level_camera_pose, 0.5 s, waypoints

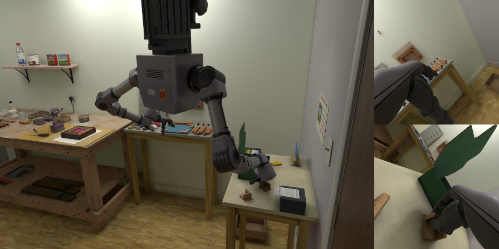R 381 779 1249, 28 91 30, -13 -28 95, 0, tips 14 35 124, 21 55 125, 5 43 69, -11 40 61, -27 38 56. L -163 638 1774, 15 97 21, -56 26 -79, 96, tips 15 12 123, 26 -105 124, 5 -106 125, -16 -106 122, -40 -102 103. Base. Camera 811, -1 32 95, 100 4 0
R595695562528591530487472595000t500500500i500500500m500500500r500500500l500500500 L459660693515597521444526421096t500500500i500500500m500500500r500500500l500500500 B500500500

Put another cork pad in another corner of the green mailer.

R595688562527591530486472595000t502510497i499490496m500500495r500501496l500501496
